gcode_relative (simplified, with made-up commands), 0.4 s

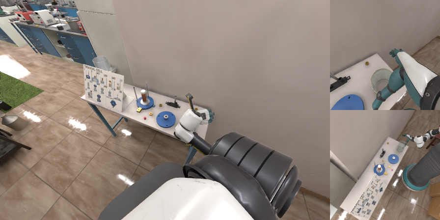R 275 -437 187, 52 -24 -82, -42 -91 -1, 96, tips 15 -35 108, 21 130 107, 4 129 109, -13 128 106, -31 121 87. Base. Head -35 50. Camera 55 -49 714, 52 -37 -77, -58 -81 0

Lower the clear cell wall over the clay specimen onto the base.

G91 G1 X3.3 Y6.2 Z-10.9 A-0.4 B0.3 C0.0 S96.0
M100 (thumb) -0.4 15.1 11.5
M100 (index) -0.2 -19.8 14.1
M100 (middle) -0.1 -19.0 14.3
M100 (ring) -0.4 -19.1 14.7
M100 (little) 2.2 -13.6 13.2
